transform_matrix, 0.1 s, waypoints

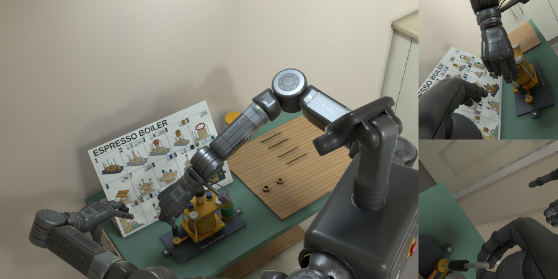R 525 32 142, 32 -12 -94, 27 96 -3, 6, tips 15 35 124, 24 56 125, 6 56 126, -10 43 56, -22 42 51. L 596 195 208, -3 -28 -96, 10 95 -28, 96, tips 15 12 123, 21 -106 124, 4 -106 125, -13 -107 122, -28 -104 102. Base. Camera -147 727 1281, 45 -60 -66, -83 -56 -6
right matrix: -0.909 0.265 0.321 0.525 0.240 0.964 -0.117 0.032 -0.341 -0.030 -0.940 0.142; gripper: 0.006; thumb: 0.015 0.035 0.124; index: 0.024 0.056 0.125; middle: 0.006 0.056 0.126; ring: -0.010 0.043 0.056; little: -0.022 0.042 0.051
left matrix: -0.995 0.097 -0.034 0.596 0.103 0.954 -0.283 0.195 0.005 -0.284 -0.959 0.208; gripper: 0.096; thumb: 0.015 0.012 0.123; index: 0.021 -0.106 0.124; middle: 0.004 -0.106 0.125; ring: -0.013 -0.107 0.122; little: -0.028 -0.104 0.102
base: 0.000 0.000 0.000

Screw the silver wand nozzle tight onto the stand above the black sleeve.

right matrix: -0.713 0.658 0.243 0.527 0.609 0.753 -0.250 0.032 -0.347 -0.030 -0.937 0.141; gripper: 0.000; thumb: 0.016 0.051 0.119; index: 0.023 0.050 0.123; middle: 0.005 0.048 0.123; little: -0.022 0.042 0.052
left matrix: -0.995 0.089 -0.035 0.597 0.095 0.955 -0.281 0.194 0.008 -0.283 -0.959 0.208
